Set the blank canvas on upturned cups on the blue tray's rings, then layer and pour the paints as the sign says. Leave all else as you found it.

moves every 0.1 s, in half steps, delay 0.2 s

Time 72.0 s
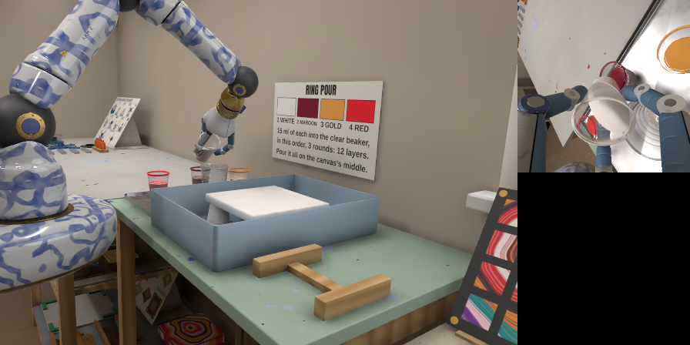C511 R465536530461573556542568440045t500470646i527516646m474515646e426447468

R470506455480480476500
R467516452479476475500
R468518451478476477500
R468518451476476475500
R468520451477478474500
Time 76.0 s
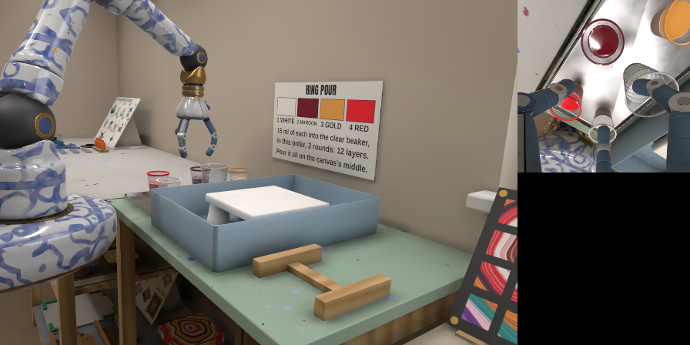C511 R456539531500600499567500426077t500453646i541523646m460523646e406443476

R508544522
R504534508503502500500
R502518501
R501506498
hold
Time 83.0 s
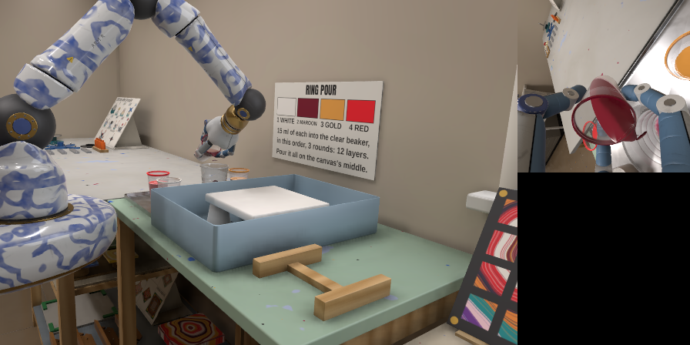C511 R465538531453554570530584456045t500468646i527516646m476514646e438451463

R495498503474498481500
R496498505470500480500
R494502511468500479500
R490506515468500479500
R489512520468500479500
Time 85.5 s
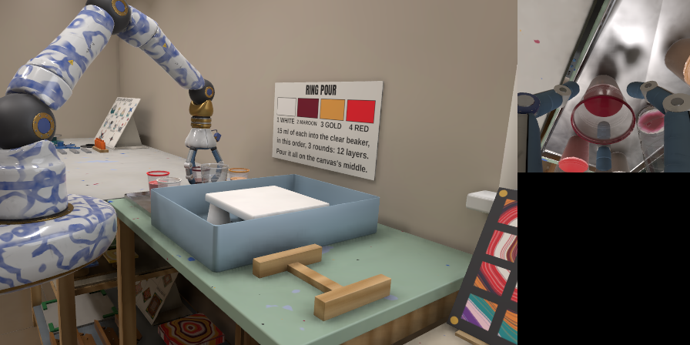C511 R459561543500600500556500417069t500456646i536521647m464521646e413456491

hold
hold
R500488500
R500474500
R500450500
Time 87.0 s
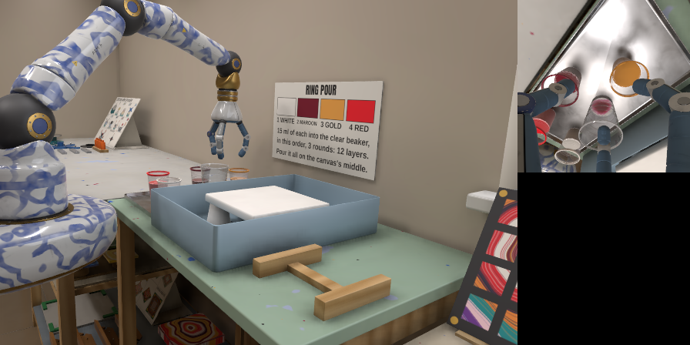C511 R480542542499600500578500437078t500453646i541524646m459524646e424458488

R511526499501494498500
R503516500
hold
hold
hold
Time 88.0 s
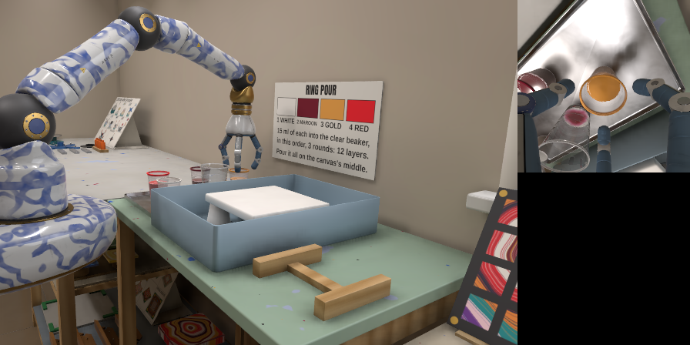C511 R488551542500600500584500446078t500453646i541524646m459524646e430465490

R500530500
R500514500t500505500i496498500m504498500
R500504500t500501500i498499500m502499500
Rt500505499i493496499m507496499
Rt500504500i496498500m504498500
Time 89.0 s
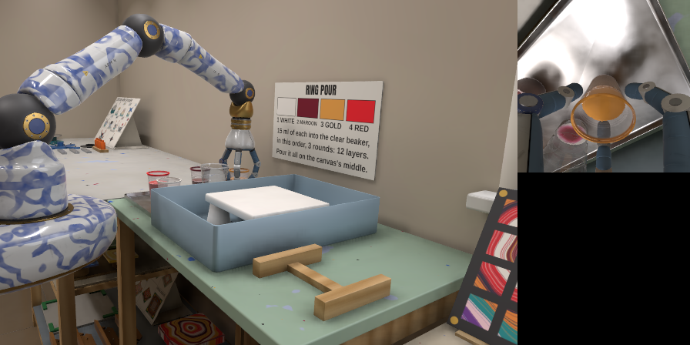C511 R488561543500600500584500445057t500464646i532519647m469518646e431468492

Rt500502500i496497500m504498500
Rt500499500i501500500m504498500
Rt500501500i498499500m500499500
Rt500506499i494496498m504498499
Rt500510497i489493496m508496497
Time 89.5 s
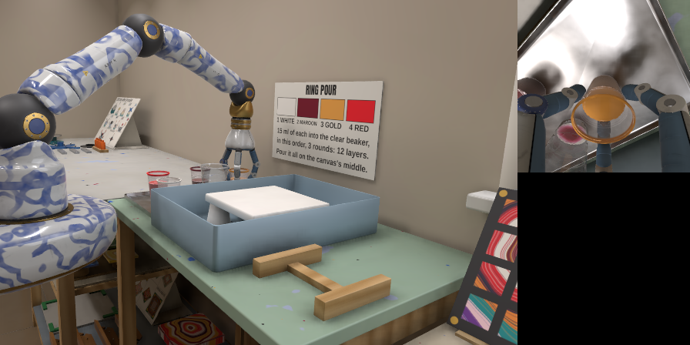C511 R488561542500600500584500445049t500467647i528517647m473516647e431468492

Rt500511497i487492495m511494496
hold
Rt500509497i489492496
hold
hold
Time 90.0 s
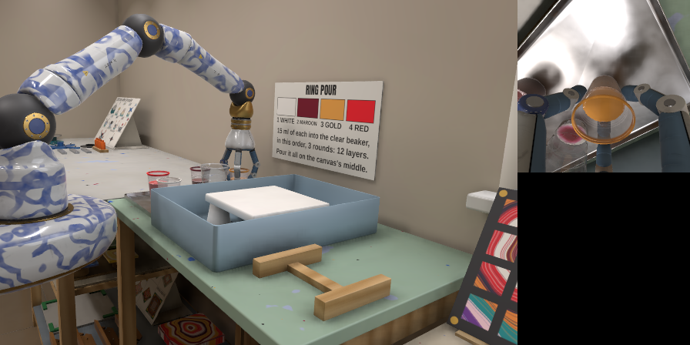C511 R488561543500600500584500445045t500469646i527516646m474515646e431468492

R500486500
R500470500
R497444497502502501500
R495426496503502503500
R488416493508506509500
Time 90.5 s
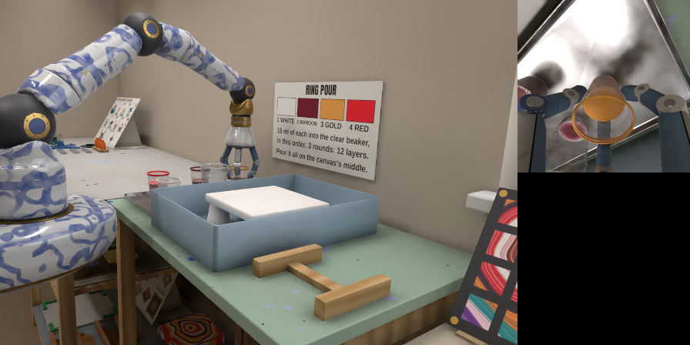C511 R488558543500600500584500445045t500469646i527516646m475515646e431467492

R479418488513510516500e489462466
R471438482519514521500
R467460481522518523500
R465480479524518525500
R464490478525518526500
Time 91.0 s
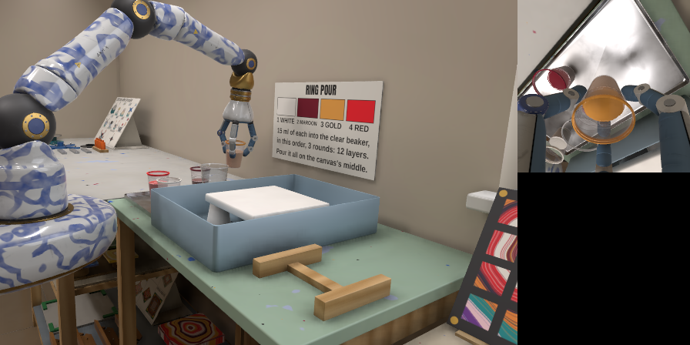C511 R483539540491599510579513440045t500469646i527516646m475515646e428457484

R464492478525518526500
R464492478524518527500
R464494478524518527500
R464496478525518526500
R468504479522516523500
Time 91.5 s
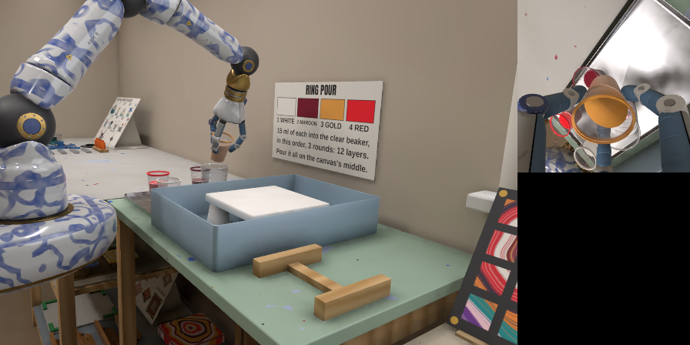C511 R473535536473590534562543434045t500469646i527516646m475515646e428449472

R471514482521514522500
R483518489524508522500
R495514493528502523500
R504508495529500521500
R504504495527500517500
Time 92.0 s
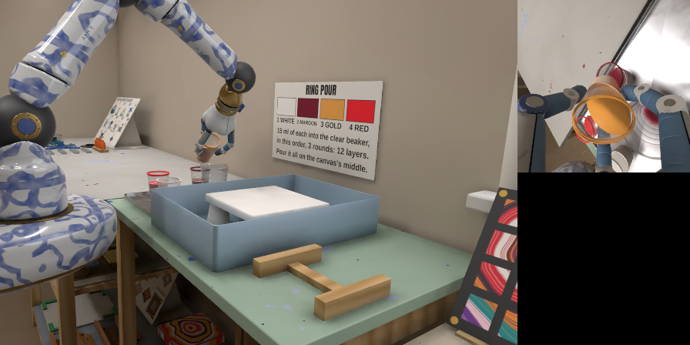C511 R465537531462573556542568439045t500469646i527516646m475515646e429446464

R503500497520500514500
R503500497512500510500
R501500498506500505500
hold
R500500500
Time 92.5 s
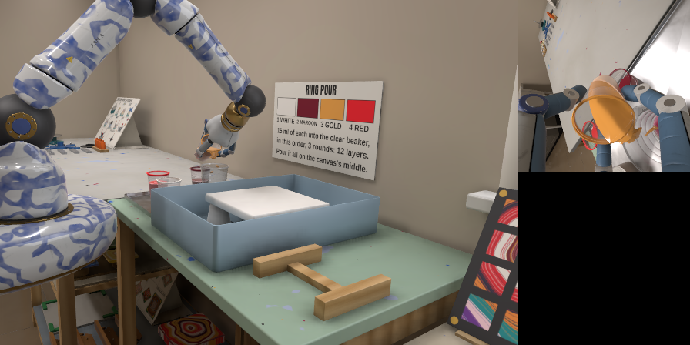C511 R466538531453555569531584455045t500469646i527516646m475515646e438451462

hold
hold
hold
hold
hold
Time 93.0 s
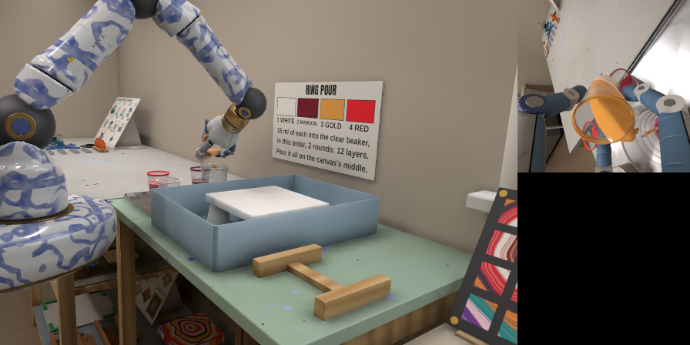C511 R466538531452554570530584456045t500469646i527516646m475515646e439452462

hold
hold
R501500498509500505500
R501500498512500507500
R500500500500500500500
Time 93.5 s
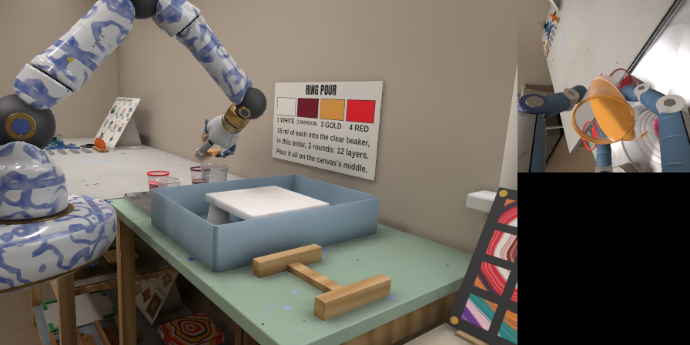C511 R466538531452554570530584456045t500469646i527516646m475515646e439452462

R496498502483500489500
R495496503475500483500
R497496503474500481500
R497496503471500482500
R498494506470500480500
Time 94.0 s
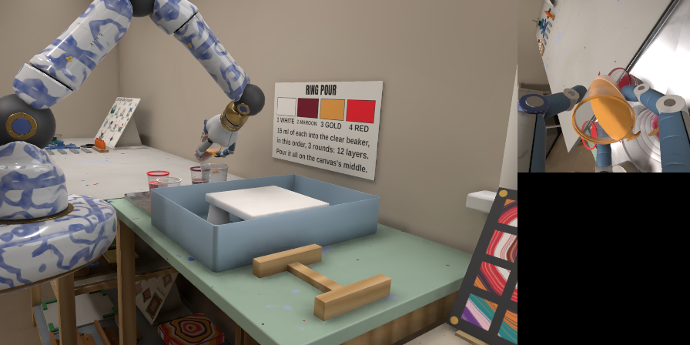C511 R465538531454559567533581451045t500469646i527516646m475515646e437450462

R507486508475496480500
R517478511480490481500
R527490514480486481500
R533504519478484477500
R536512522476482475500
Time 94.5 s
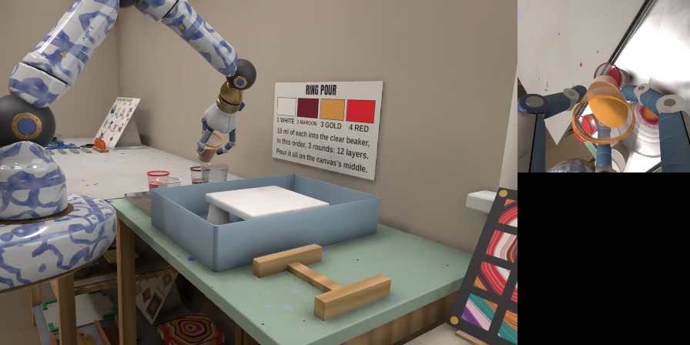C511 R467536532465579549547561436045t500469646i527516646m475515646e428446465

R535512521476482475500
R535514521478484477500
R533514519479484475500
R533514519477482474500
R532514521476482475500
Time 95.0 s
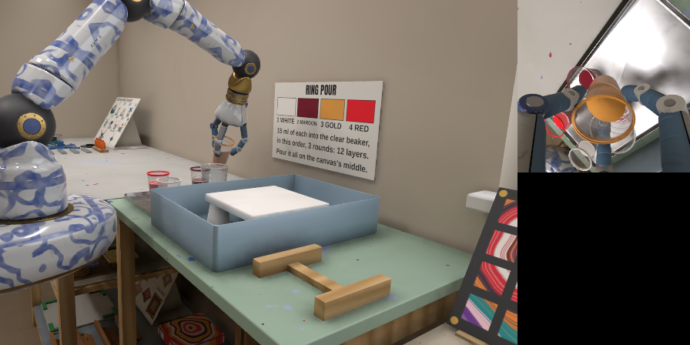C511 R477538537477594527568535435045t500469646i527516646m475515646e429452475

R534518522476484475500
R530524520479484478500
R523548513485488483500
R515570507490492490500
R506570502
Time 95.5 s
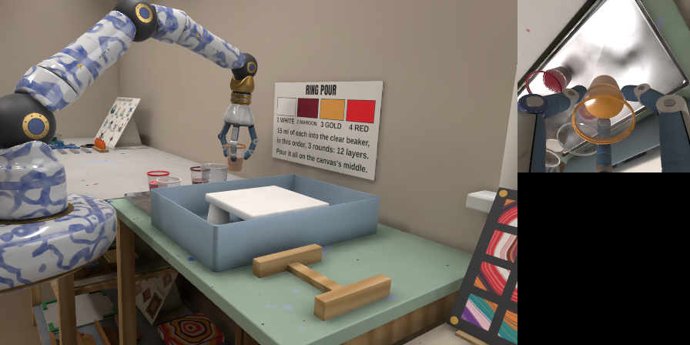C511 R486543542495600504582506443045t500469646i527516646m475515646e430461487

R502556501500500497500
R500540500
R500528500i488493496
R500514500t500503499i494496498m504497498
Rt500492500i505502500m493503500
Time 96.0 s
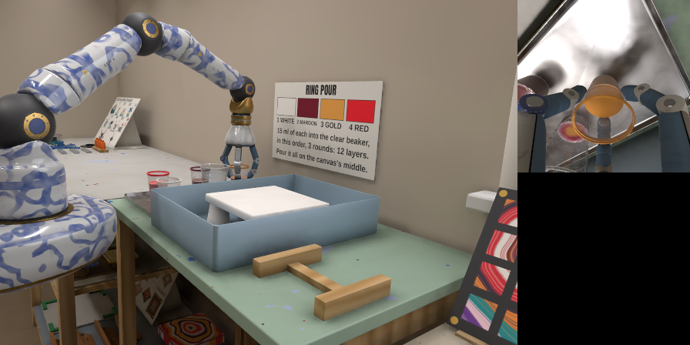C511 R488559543500600500584500445045t500469646i527516646m475515646e431467492

R498500499t500485500i513507500m486508500
Rt500485500i514508500m485509500
Rt500491500i510506500m490506500
Ri504502500
hold
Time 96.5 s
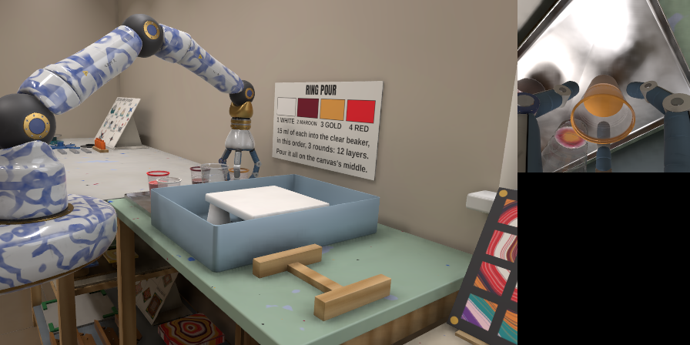C511 R488561543500600500584500445070t500456646i537521647m464521646e431468493

hold
hold
R500488500
R500472500
R500444500
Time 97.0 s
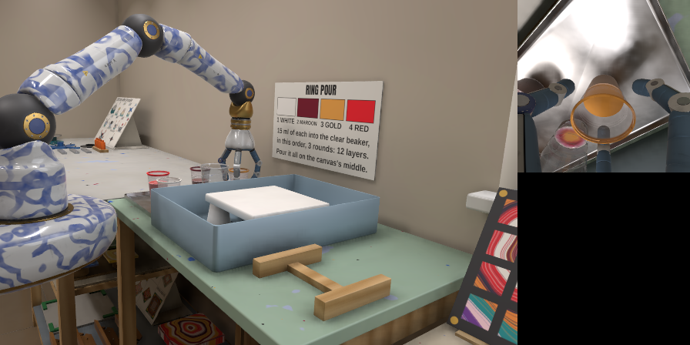C511 R488561543500600500584500445078t500453646i540523647m459523646e431468493

R497424497
R483420492500504500500
R464432484500508500500
R435460473499514502500
R409488463499518502500
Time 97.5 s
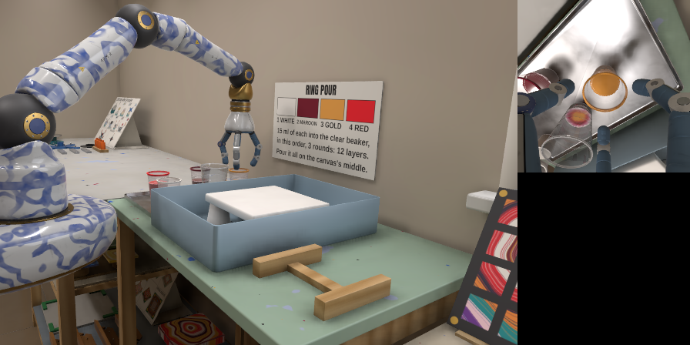C511 R487546542500600500583500444078t500453646i540523647m459523646e428462489

R398502458497520500500
R398504458497520500500
R399506457499522502500
R399506457499522502500
R399504457499520502500
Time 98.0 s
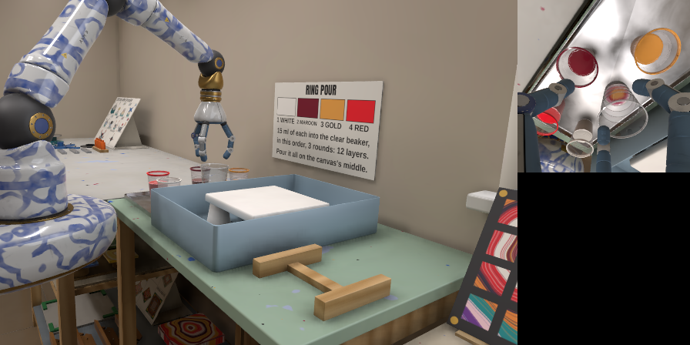C511 R465542533501600500573500432078t500453646i540523647m459523646e412447479

R402506459497520500500
R415514465497518500500
R435520473499514502500
R461524484499508502500
R484522495
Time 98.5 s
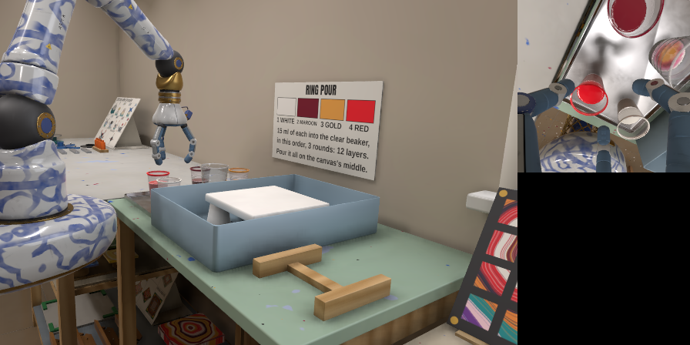C511 R439544522501600500560500420078t500453646i540523647m459523646e400438466

R496516499
hold
hold
hold
R502510501
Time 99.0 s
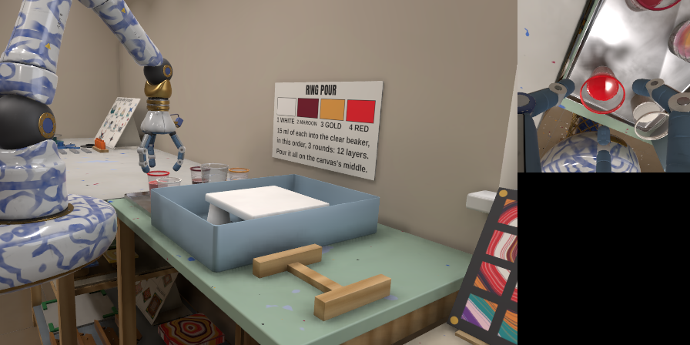C511 R434549520500600500557500418078t500453646i540523647m459523646e399437465

R500522500
R499542502
R497552500502502501500t500503500i498499500m502499500
R498546499t500505500i496497500m504498500
R498532499
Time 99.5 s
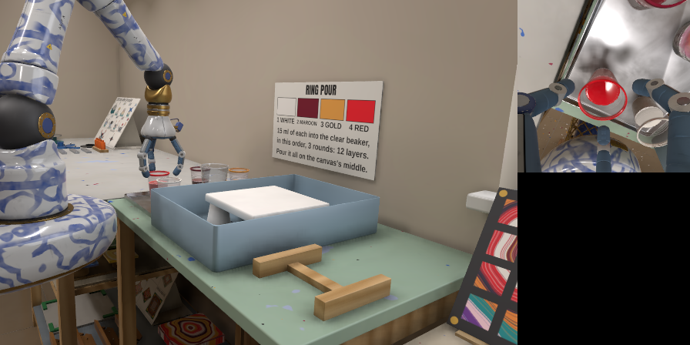C511 R434553520500600499557500418078t500453646i540523647m459523646e399439468

R500516500t500505500i496498500m504498500
Rt500502500
Rt500505499i493496499m507496499
Rt500504500i496498500m503498500
Rt500504500i496498500m504498500
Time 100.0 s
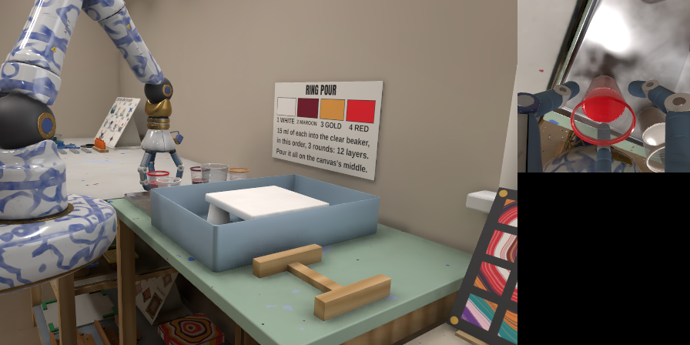C511 R433561520499600500556500417067t500459646i536521647m464521646e401441473

Rt500504501i496498501m503498501
Rt500504500i496498500
Rt500504500i496497500m504498500
Rt500505500i495497500m504498500
Rm504497500
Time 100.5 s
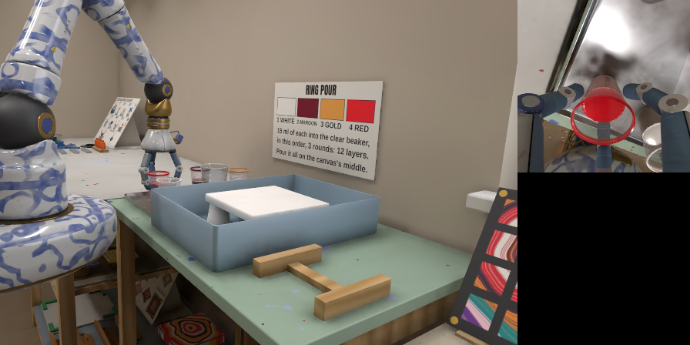C511 R433561520500600500556500417053t500465647i529517647m469518647e401441472

Rt500499500i500500499m504498500
Rt500503499i496497498m503498499
Rt500507498i492494497m507496497
Rt500511497i487492496m511494496
hold
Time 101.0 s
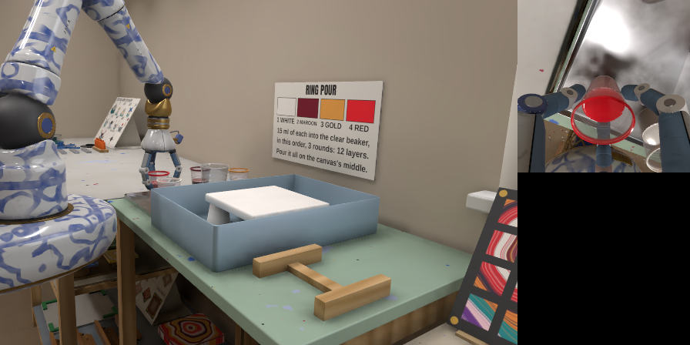C511 R433561520500600500556500417048t500467647i528516647m473516647e401441472

Rt500509497
Ri489493496
hold
hold
R500486500
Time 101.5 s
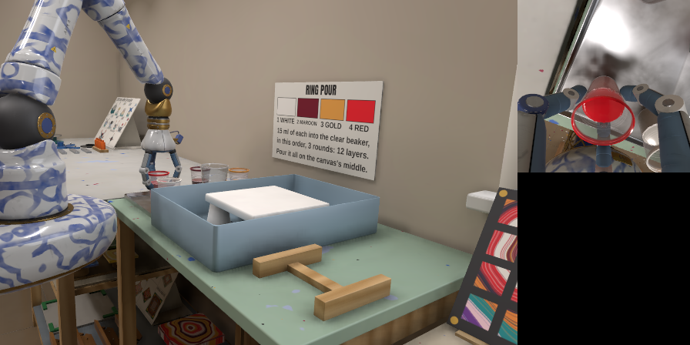C511 R433561520500600500556500417045t500469646i526515646m473515646e401441473

R500470500
R504448501503500500500
R512432502505500504500
R526428506512498510500
R541436513521500515500
